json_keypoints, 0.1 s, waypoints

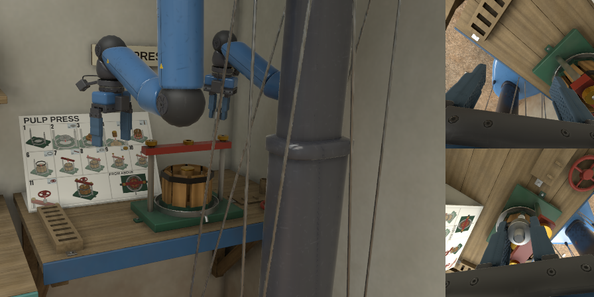R 436 -126 1034, 10 -1 -99, -77 -63 -7, 31. L 347 252 1003, 0 0 -100, 46 -89 0, 94. Base. Camera -804 650 1270, 82 -53 -23, -53 -85 5
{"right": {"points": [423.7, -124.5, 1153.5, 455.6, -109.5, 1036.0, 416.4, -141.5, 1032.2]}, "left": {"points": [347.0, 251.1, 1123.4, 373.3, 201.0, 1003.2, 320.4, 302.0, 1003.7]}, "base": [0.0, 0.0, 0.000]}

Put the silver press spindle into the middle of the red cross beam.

{"right": {"points": [397.4, -60.1, 1181.9, 422.9, -46.9, 1064.9, 417.7, -66.2, 1063.3]}, "left": {"points": [346.5, 250.8, 1122.7, 372.6, 200.7, 1002.5, 319.8, 301.7, 1002.9]}, "base": [-0.4, 0.1, 0.000]}
